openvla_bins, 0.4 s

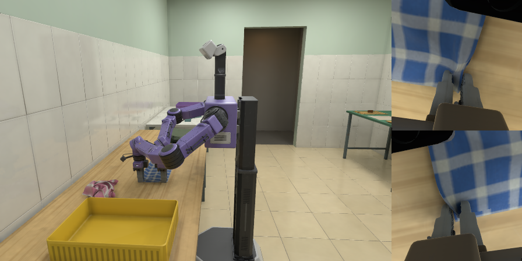R -176 274 1405, 1 95 31, 7 -31 95, 13. L -308 274 1412, 1 95 31, -7 31 -95, 14. Base. Camera 616, -1 -97 -24

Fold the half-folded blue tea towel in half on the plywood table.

128 127 129 109 128 129 32 128 127 129 109 128 129 32 128 128 128
